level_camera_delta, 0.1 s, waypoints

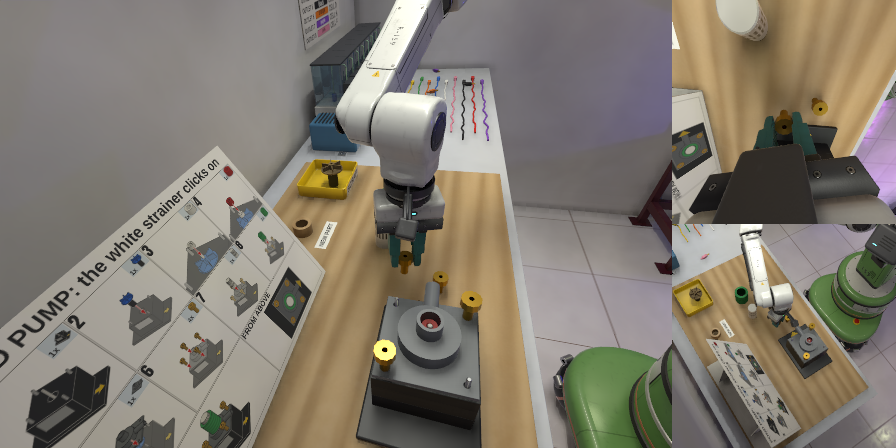R 76 400 396, 0 100 0, 100 0 0, 25. Base. Camera 494, -6 63 77, 100 10 0

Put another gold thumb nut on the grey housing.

R496475486500448500487 B500500500
